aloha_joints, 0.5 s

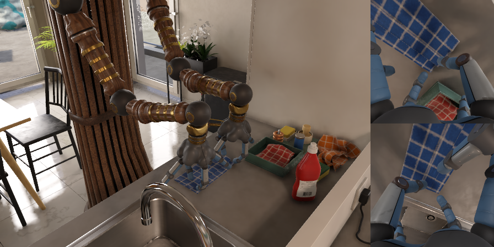R joints -11 24 17 84 -7 -111 19, 688 -255 949, -7 1 -100, 90 -43 -6, 41, tips 0 -30 179, 145 0 158, 0 30 179, -146 0 158. L joints -30 38 12 61 -6 -105 8, 711 -41 948, -12 1 -99, -97 19 12, 40, tips 0 30 179, 146 0 158, 0 -30 179, -140 0 163. Torso joints 562. Base. Camera 1223 -991 1686, -54 69 -48, 80 60 -3
[-0.521, 0.659, 0.218, 1.073, -0.106, -1.835, 0.142, 0.21, 0.000, 0.030, 0.179, 0.146, 0.000, 0.158, 0.000, -0.030, 0.179, -0.140, 0.000, 0.163, -0.191, 0.424, 0.297, 1.473, -0.129, -1.941, 0.327, 0.21, 0.000, -0.030, 0.179, 0.145, 0.000, 0.158, 0.000, 0.030, 0.179, -0.146, 0.000, 0.158, 0.562, 0.000, 0.000, 0.000]

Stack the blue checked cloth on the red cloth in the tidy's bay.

[-0.538, 0.610, 0.215, 1.168, -0.110, -1.832, 0.158, 0.21, 0.000, 0.030, 0.179, 0.146, 0.000, 0.158, 0.000, -0.030, 0.179, -0.146, 0.000, 0.158, -0.205, 0.371, 0.298, 1.564, -0.116, -1.917, 0.330, 0.21, 0.000, -0.031, 0.179, 0.146, 0.000, 0.157, -0.001, 0.031, 0.179, -0.146, 0.000, 0.157, 0.562, 0.000, 0.000, 0.000]
